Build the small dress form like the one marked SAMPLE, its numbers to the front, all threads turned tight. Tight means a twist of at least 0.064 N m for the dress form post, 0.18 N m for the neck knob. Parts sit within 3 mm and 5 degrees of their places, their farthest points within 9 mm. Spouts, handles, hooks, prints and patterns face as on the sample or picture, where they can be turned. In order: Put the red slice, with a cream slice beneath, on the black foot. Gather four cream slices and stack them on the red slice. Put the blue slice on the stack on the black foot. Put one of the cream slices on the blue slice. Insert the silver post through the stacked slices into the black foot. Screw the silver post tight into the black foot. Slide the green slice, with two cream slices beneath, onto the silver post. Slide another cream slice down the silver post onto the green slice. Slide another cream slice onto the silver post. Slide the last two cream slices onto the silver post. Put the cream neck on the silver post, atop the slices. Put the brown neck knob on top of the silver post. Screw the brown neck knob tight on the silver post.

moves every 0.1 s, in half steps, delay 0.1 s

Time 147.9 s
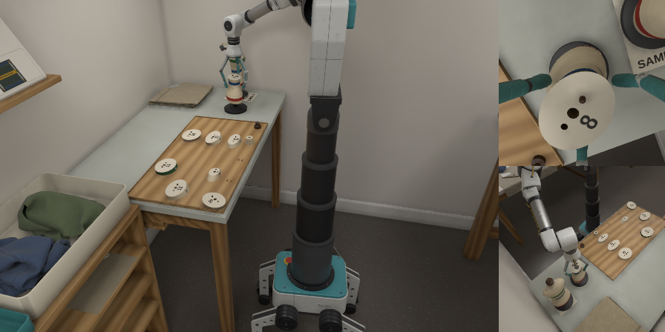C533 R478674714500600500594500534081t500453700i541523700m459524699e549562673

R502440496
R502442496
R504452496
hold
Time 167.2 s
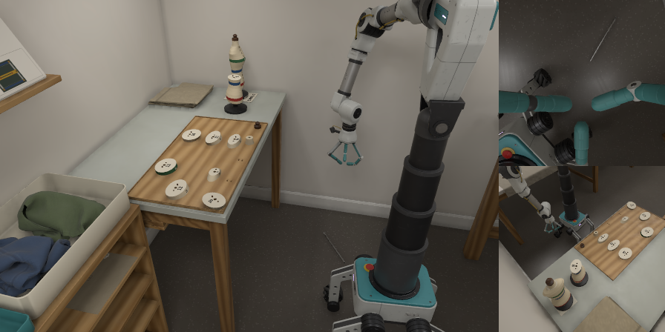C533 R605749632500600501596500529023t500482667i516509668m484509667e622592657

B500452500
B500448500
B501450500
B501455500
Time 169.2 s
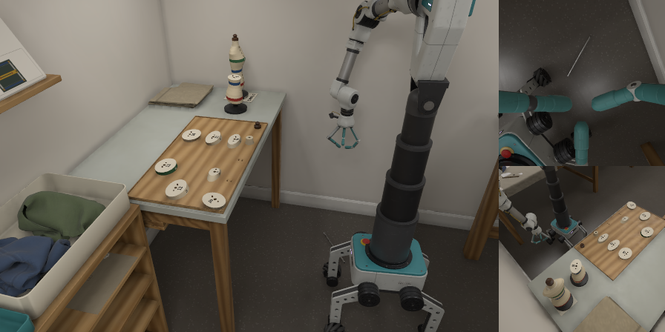C533 R610750668500600500595500530023t500482667i516509668m484509667e627592690

R502506496e510512501
R502514496e520524501
R504524498e526534502
R504534498e524544502
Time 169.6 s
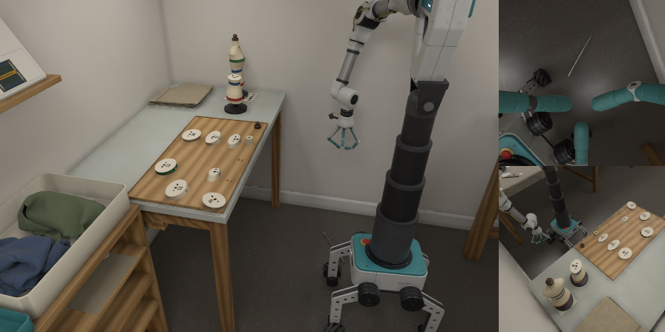C533 R610752668500600500595500530023t500482667i516509668m484509667e630595690

R504544496e522554503
R502552496e520562501
R502560498e518568499
R502568498e514574495
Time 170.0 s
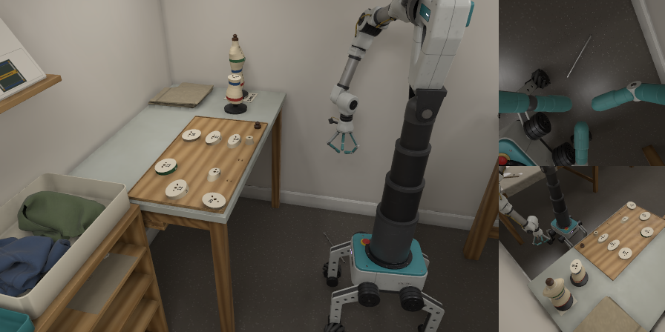C533 R610759668500600500595500530023t500482667i516509668m484509667e633604691

R502564498e514570497
R502560496e512568497
R504556498e512562499
R504554498e510562499
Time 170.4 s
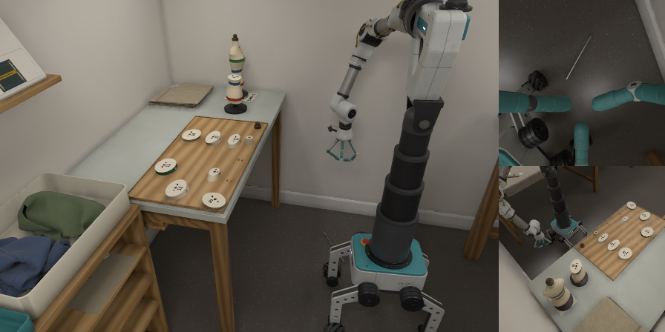C533 R610770668500600500595500530023t500482667i516509668m484509667e635615690

R502552498e508558501
R502552498e508560501
R502554496e508562499
R504554496e506560500
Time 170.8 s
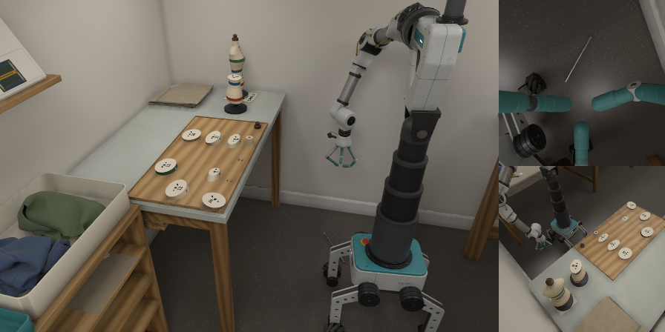C533 R610780668500600500595500530023t500482667i516509668m484509667e636625690

R502552496e506558500
R504550498e506556502
R504552498e504558502
R504556498e504562500
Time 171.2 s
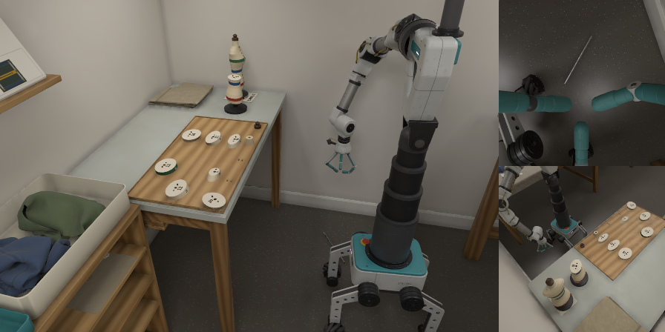C533 R611788668500600500595500530023t500482667i516509668m484509667e637632690

R502554496e504560500
R502552496e504558500
R502548496e502556502
R502552498e502558502
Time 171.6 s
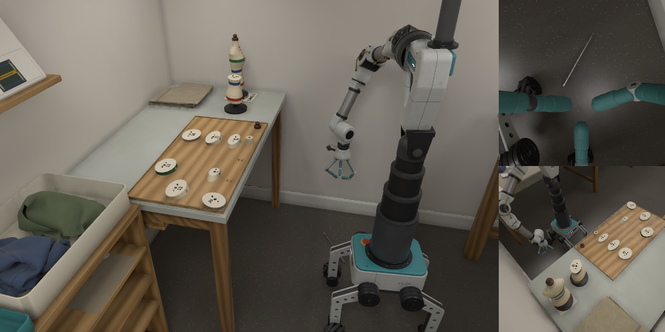C533 R611797668500600500595500530023t500482667i516509668m484509667e638642691

R504550498e502558502
R504552498500500498500e502558502
R504552498e500558502
R502552498e500558502
